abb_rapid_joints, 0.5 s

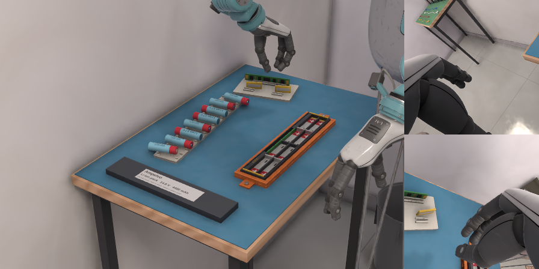R joints -36 87 -29 101 -90 62 19, 31 -500 126, -4 1 -100, -98 21 4, 13, tips 15 33 124, 21 61 125, 4 60 125. L joints 5 6 -65 104 -28 -84 65, 282 -25 134, 0 0 -100, -100 0 0, 96, tips 15 12 123, 21 -106 124, 4 -106 125. Torso joints 489. Base. Camera 957 497 736, -50 -70 -51, -80 60 -3
T_ROB_R: MoveAbsJ [-36.1,86.9,-28.6,100.9,-90.4,62.3,19.2], vmax, fine, tool0;
T_ROB_R: g_MoveTo 12.6;
T_ROB_R: Set_thumb [15.3,32.9,124.5];
T_ROB_R: Set_index [21.1,60.5,125.3];
T_ROB_R: Set_middle [4.2,60.4,125.1];
T_ROB_L: MoveAbsJ [5.4,5.6,-65.1,103.7,-27.7,-84.4,64.7], vmax, fine, tool0;
T_ROB_L: g_MoveTo 96.0;
T_ROB_L: Set_thumb [15.2,11.9,123.1];
T_ROB_L: Set_index [21.2,-105.6,124.3];
T_ROB_L: Set_middle [4.1,-106.2,125.3];
Set_torso [488.5];
Set_base [0.0,0.0,0.0];

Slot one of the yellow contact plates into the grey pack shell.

T_ROB_R: MoveAbsJ [-40.2,89.8,-33.6,107.0,-109.0,58.5,16.6], vmax, fine, tool0;
T_ROB_R: g_MoveTo 12.3;
T_ROB_R: Set_thumb [15.3,32.6,124.2];
T_ROB_R: Set_index [21.1,60.6,125.3];
T_ROB_R: Set_middle [4.2,60.7,125.1];
